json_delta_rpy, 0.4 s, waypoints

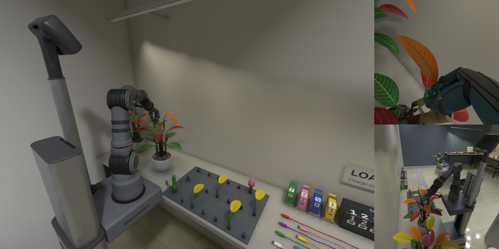R 453 241 344, 0 0 -100, 100 9 0, 5, tips 13 30 104, 21 48 105, 5 47 106. Base. Camera -283 -624 715, 74 59 -34, 62 -78 -2

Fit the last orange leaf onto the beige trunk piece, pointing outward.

{"arm": {"position": {"x": 0.0, "y": 0.0, "z": -0.3}, "grip": 0.21, "thumb": {"thumb_x": 0.0, "thumb_y": -7.1, "thumb_z": 0.0}, "index": {"index_x": -0.1, "index_y": 7.3, "index_z": -0.1}, "middle": {"middle_x": 0.0, "middle_y": 9.1, "middle_z": -0.2}}}
